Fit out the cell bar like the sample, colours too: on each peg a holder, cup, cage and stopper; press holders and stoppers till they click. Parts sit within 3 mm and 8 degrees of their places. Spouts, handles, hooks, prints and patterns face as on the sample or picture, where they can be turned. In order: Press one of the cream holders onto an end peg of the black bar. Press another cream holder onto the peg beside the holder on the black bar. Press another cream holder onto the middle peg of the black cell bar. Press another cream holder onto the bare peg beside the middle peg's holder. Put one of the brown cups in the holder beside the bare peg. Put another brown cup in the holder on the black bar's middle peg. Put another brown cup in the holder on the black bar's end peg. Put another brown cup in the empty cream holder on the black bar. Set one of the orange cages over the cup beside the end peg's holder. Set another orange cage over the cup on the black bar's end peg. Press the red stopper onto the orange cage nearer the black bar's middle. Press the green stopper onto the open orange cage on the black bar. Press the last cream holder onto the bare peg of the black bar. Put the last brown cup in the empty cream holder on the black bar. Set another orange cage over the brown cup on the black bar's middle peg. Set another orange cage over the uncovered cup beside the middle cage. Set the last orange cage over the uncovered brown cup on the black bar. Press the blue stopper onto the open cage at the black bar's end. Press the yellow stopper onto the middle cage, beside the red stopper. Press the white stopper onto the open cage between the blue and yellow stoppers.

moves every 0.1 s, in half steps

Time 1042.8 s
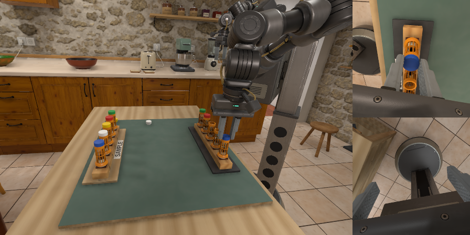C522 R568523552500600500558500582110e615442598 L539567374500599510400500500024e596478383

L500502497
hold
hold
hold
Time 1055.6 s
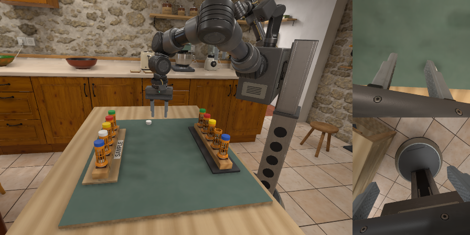C522 R568523552500600500558500582110e616442598 L483578437501600500400501500045e526486399

L433534545
L446528538
L464518526
L477510515
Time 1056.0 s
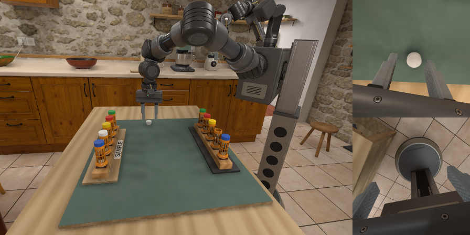C522 R568523552500600500558500582110e616442598 L471584445501600500400501500045e515488410

L490504507
hold
hold
L500498500
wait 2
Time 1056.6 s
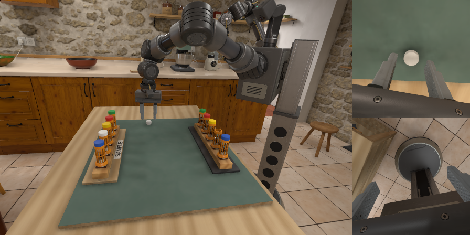C522 R568523552500600500558500582110e616442598 L470585445500600500400500501045e514488411

L500510500
L500520500
L500522500
L499516502
